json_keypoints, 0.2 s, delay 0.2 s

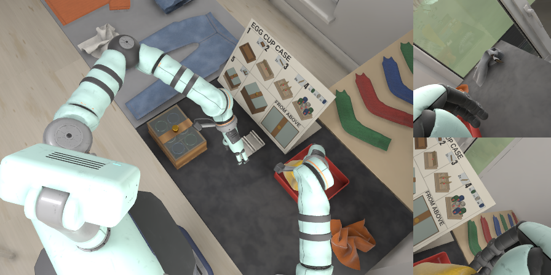R 566 -88 300, 8 3 -100, 90 43 9, 0, tips 12 34 104, 18 46 105, 4 47 105. L 435 82 200, 0 -4 -100, -6 100 -4, 50, tips 13 -9 105, 18 -71 105, 3 -71 105. Base. Camera 122 -228 1228, 24 36 -90, 82 -57 0
{"right": {"points": [555.6, -92.0, 419.7, 556.6, -92.6, 299.2, 574.8, -84.0, 301.0], "thumb": [11.9, 33.9, 103.8], "index": [17.7, 46.2, 105.1], "middle": [3.7, 47.1, 105.0]}, "left": {"points": [434.8, 86.1, 320.4, 433.0, 116.5, 199.2, 437.4, 47.0, 201.7], "thumb": [12.6, -8.5, 104.8], "index": [17.8, -70.6, 105.4], "middle": [3.3, -71.0, 105.2]}, "base": [0.0, 0.0, 0.000]}

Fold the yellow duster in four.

{"right": {"points": [574.2, -94.6, 420.9, 576.7, -94.6, 300.5, 596.1, -89.9, 302.5], "thumb": [14.7, 50.8, 96.7], "index": [16.8, 34.2, 100.0], "middle": [3.9, 41.0, 101.9]}, "left": {"points": [434.9, 86.3, 320.4, 433.0, 116.8, 199.2, 437.4, 47.1, 201.7], "thumb": [12.8, -8.2, 104.8], "index": [17.8, -70.8, 105.4]}}
